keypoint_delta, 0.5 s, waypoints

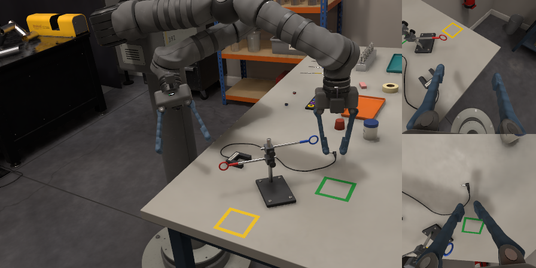R 284 566 910, -1 100 -7, 98 0 -22, 25. L -114 532 958, 12 72 -68, -99 15 -2, 124. Camera 617, -6 47 88, 99 12 0

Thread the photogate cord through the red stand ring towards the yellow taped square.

R510533515499499498498499495 L500500500
